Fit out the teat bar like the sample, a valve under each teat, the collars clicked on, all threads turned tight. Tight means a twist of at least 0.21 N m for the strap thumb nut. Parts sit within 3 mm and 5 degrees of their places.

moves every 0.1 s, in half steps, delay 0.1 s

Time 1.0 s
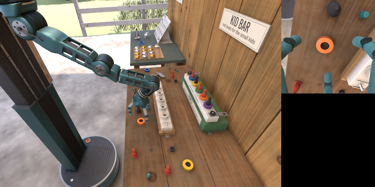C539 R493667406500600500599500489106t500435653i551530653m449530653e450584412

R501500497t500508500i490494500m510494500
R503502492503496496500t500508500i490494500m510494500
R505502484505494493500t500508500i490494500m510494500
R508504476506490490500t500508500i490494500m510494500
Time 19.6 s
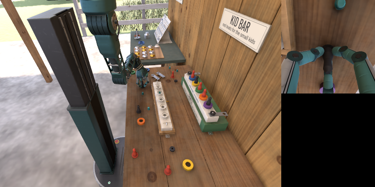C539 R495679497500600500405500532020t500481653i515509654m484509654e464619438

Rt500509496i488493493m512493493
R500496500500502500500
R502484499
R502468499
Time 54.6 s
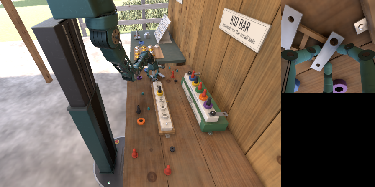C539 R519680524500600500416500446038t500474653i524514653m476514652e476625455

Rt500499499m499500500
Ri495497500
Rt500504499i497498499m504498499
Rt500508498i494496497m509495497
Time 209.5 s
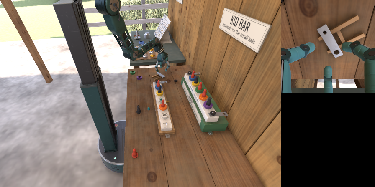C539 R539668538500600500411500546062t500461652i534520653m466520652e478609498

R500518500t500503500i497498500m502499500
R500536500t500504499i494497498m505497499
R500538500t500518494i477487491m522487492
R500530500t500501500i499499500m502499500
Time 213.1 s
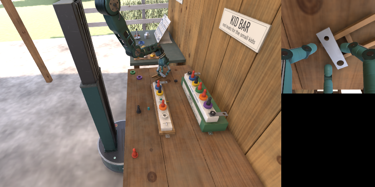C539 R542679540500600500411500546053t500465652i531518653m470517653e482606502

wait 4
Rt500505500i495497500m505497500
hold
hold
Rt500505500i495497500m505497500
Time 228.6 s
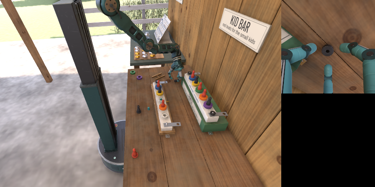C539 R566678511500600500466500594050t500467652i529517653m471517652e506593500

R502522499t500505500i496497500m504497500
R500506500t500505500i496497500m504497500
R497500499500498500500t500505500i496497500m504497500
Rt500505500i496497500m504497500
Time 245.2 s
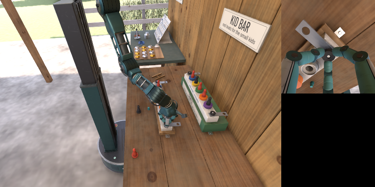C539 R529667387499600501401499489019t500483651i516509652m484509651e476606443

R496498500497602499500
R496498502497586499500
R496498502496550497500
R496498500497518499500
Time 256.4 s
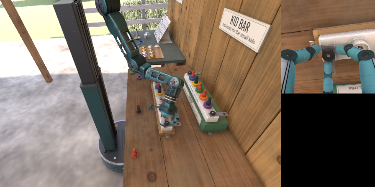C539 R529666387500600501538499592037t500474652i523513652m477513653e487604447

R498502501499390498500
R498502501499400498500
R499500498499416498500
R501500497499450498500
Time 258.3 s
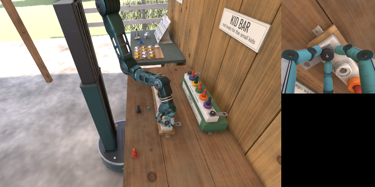C539 R529667387500600500458500591029t500478652i520512652m480511653e477609452

R500500500t500505500i496498500m505497499
Rt500499500m501499500
Rt500499499i496498500
Rt500510496i491495496m511494495
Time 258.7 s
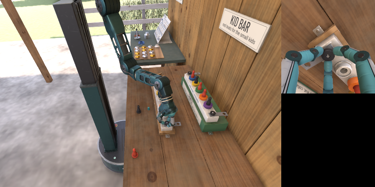C539 R529667387500600500458500591025t500479653i517510653m482510653e477609452

R500500500500520500500t500526487i472484481m530483480
R500500500500554500500t500537476i460477463m542476461
R501500502501584502500t500531481i465480470m538478468
R501500502501602502500t500533477i462478465m541476462
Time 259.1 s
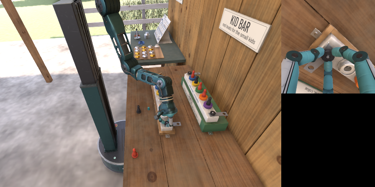C539 R529667387500600501493499600019t500483652i514508651m483510652e480608451

R501498502500610500500t500536474i460477460m544475456
R503498501498612501500t500537472i458476457m546474453
R502498499499614503500t500537473
R502498499501614502500i459477458
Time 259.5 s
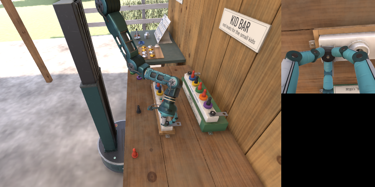C539 R529667388501600500570500572018t500483651i514508651m483510652e492600444

R501498497500612500500i458477458
R501498497500612500500
R501498497501612497500
R499498498499614494500
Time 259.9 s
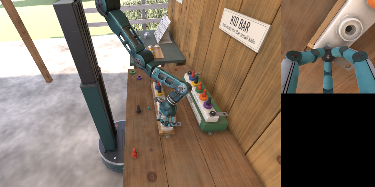C539 R529667388501600498600499495018t500483651i514508651m483510652e501586431

R497496499498614492500
R497496499500614491500
R497496499503612492500i458477458
R499496498504614496500i458477458m546474453
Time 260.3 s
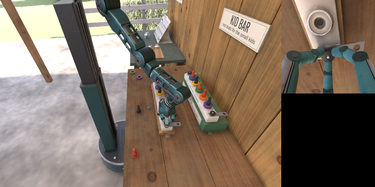C539 R529667388503600495562494422018t500484651i514508651m483510652e499582424

R498498496508614498500i458478458m546474453
R498498496509614500500i458478458m546474453
R498498496509614500500i458478458m546475453
R497498499505614497500i458478458m546475452
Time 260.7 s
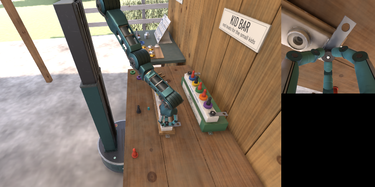C539 R529667387499600499482499402018t500483651i514508651m483510652e492586422

R496498500501614497500i458478458m546475452
R496498500499614498500i458478458m546475452
R496498502499612498500i458478458m546475452
R496498504499614498500i458478458m546475452
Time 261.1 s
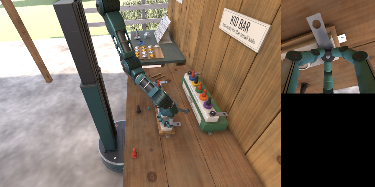C539 R529667387498600500414499449018t500483651i514508651m483510652e481600434

R496498504499614498500i457478458m546475452
R496498504498612496500i457479458m546475452
R497498504498606496500i457479458m546475452
R497498504497596499500i457479458m546475452
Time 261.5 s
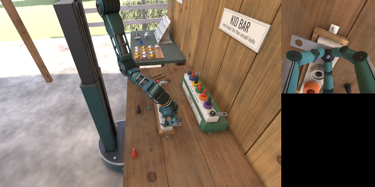C539 R529667387499600501405499530018t500483651i514508651m483510652e475607447

R499498503497568499500i457479459m546475453
R501498502497532499500i457479458m546475452
Ri457479458m546475453
Ri457479458m546475453
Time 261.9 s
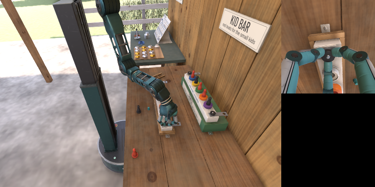C539 R529667387500600500418499558018t500483651i514508651m483510652e475609450

Ri457479458m546476453
R501496502499502498500t500520489i474488483m529485481
R501496502499504498500t500499500i499500500m501500500
Ri501500500m499500500
R501496502498496501500t500499500m499501500
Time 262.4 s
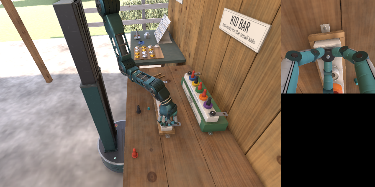C539 R529667387500600500419500559022t500481652i516509652m482510653e475609450

R501498502500476500500t500499499i501500499m499501499
R501498502500446500500t500499499i501501499m499501499
R498498501500420500500t500494500i505503500m496502500
R498498501500402500500t500493500i506504500
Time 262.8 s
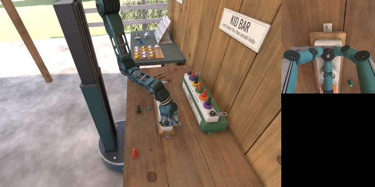C539 R529667388500600500406500534026t500479651i518510652m481511652e475608447

R499498498500392500500t500494501i505503501
R501500497500388500500t500498501m498501500
R501500497500388500500
R501500497502390499500
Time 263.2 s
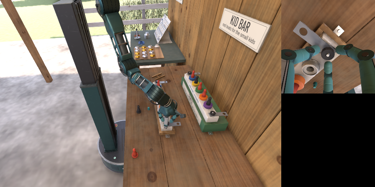C539 R529667388500600499411499455037t500472652i523513652m477513653e480600434

R500498500502390499500
R500498500500388500500
R500500500497390499500
R501498502495390498500
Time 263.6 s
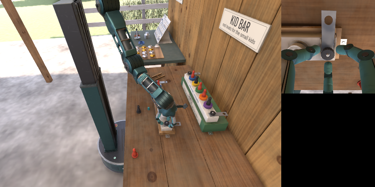C539 R529667387500600499474499403037t500473653i523513652m477513652e491587422

R500498504493390499500
R499498503493390499500
R501500502494390501500
R501500502496388504500
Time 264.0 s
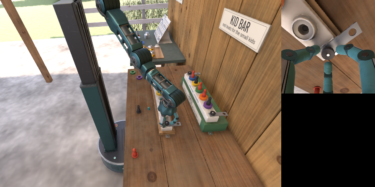C539 R529666387504600496555494416037t500473653i523513652m477513652e499582423

R503500501499390507500
R502500499504390509500
R502502499504390509500
R500502500502390504500
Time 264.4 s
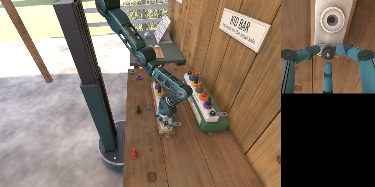C539 R529666387502600500599498485037t500473653i523513652m477513652e502585430

R499502503499396503500
R497502504498408501500
R498500501500432500500
R498500501500470500500
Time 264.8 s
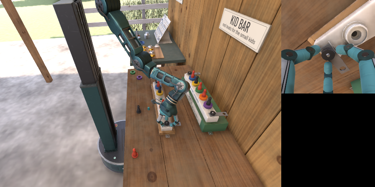C539 R529667388500600500583500556037t500473653i523513652m477513652e494597441

hold
R500502500500500500500
hold
hold
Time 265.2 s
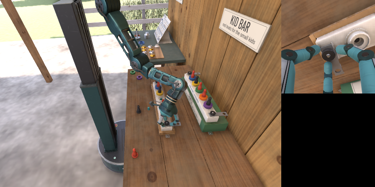C539 R529667387500600500579500562037t500473653i523513652m477513652e494598441

R499500503500498500500t500505500i496498500m504498500
hold
Rt500505500i496498500m504498500
R502500499500502500500t500505500i496497500m504497500
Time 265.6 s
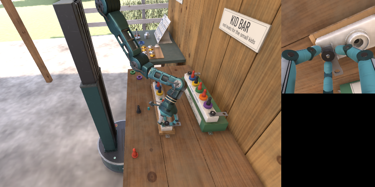C539 R529667388500600500578500563030t500477653i521512652m480512652e494598442

Rt500505500i496498500m504498500
R500500500500498500500t500505500i496497500m504497500
R498500501500498500500t500502499i498499499m502499499
R498500501500508500500t500516492i480488488m520488488
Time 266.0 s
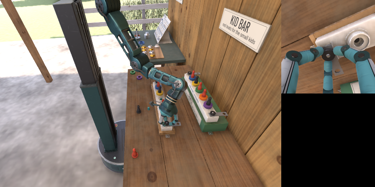C539 R529667388500600500578500563024t500481653i518510653m482510653e494598442

R500502500500536500500t500530480i464479470m537479470
R500500500500566500500t500539470i456475455m545474454
R500498500500588500500t500538471i458476457m544475456
R500498500500600500500i458476459m543475457
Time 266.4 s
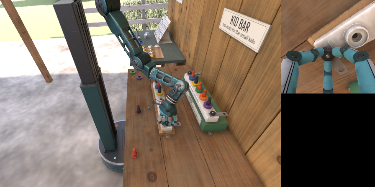C539 R529667388500600500595500532019t500482652i515509651m484509651e499591435

R498496501498606496500
R498496501496606493500
R498496501496606493500
R498496501498606492500
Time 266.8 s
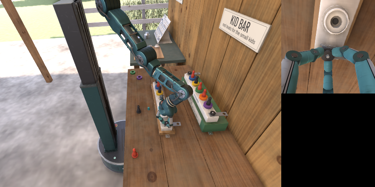C539 R529667388503600497589497455019t500482651i515509651m484509651e502581425

R498496501502604495500
R498498501505606497500
R499498498507606501500
R499498498507606501500
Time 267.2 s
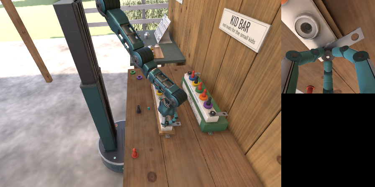C539 R529667388502600497529497404019t500482651i515509651m484509651e496581420

R500498500504606500500
R498498501502606499500
R498498501500606500500
R498498501499606498500
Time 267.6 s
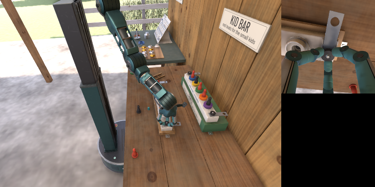C539 R529667387499600500451500413019t500482651i515509651m484509651e485594427

R498498501497606499500
R499496503497604499500
R499496503497596499500
R501496502497582499500
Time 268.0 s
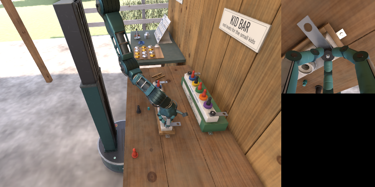C539 R529667388499600501404500472019t500482651i515509651m484509651e477604440

R500496500497550499500
Rt500535474i457474457m541475458
hold
hold
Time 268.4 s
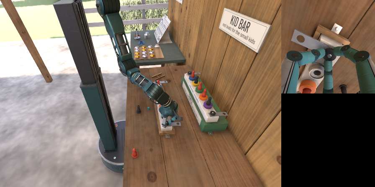C539 R529667388500600501400500500018t500485650i518510652m485508651e476606443

R496496497497512499500
R496496497497522499500
R496496497498526501500
R496496497498526501500
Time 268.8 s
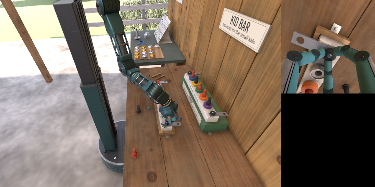C539 R529667388500600501400500509018t500485650i518510652m485508651e476607445

R496496497497518499500
hold
hold
Rt500527483i463478470m534481471
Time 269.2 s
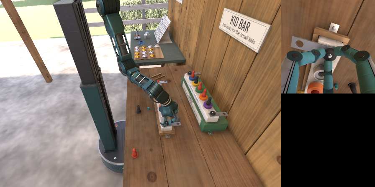C539 R529667388500600501402500518018t500485650i518510652m485508651e475607446

Rt500510495i485491493m514492493
Rt500499500i500500501m500500501
Rt500499500m499501500
Rt500499499i501500499m499501499
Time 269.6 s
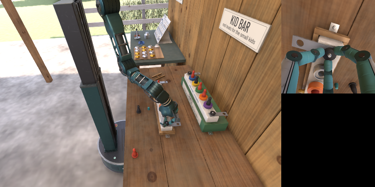C539 R529667388500600501402500519023t500482651i520511653m484509652e475607446

Rt500499499i501501499m499501499
Rt500496499i504502499m495503500
Rt500488500i509505500m488507501
Rt500486501i507504500m490506501
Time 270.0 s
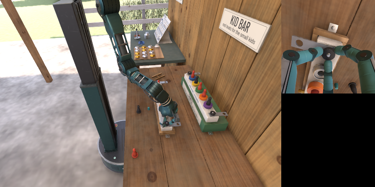C539 R529667387500600500402500519033t500476651i523513652m479512652e475607446

Rt500490501
Rt500497501i502501500
hold
hold
R501500502500498500500
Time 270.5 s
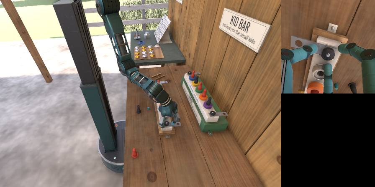C539 R529667387500600500402500519048t500467652i528516652m472516652e475607446

hold
hold
R498498501500502500500
R498486501
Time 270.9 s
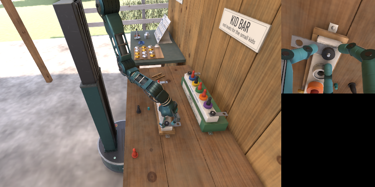C539 R529667388500600500402500519048t500467652i528516652m472516652e475607446

R499474498
R496472496
R488480490500502500500
R471490477501508502500
